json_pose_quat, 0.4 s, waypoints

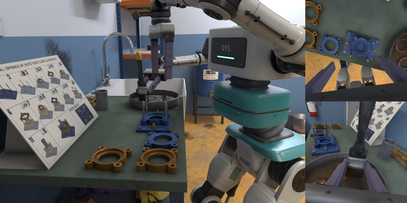R 358 -356 73, 66 62 -42, 67 -74 -4, 50. L 369 -62 203, 0 0 -100, 0 -100 0, 128. Base. Camera 648 726 331, -28 -92 -27, -95 30 -2
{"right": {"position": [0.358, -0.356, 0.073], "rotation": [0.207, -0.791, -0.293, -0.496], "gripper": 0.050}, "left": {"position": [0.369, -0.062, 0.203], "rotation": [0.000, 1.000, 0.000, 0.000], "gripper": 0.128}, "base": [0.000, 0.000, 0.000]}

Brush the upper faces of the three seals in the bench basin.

{"right": {"position": [0.319, -0.320, 0.071], "rotation": [0.180, -0.788, -0.305, -0.504], "gripper": 0.040}, "left": {"position": [0.368, -0.061, 0.204]}}
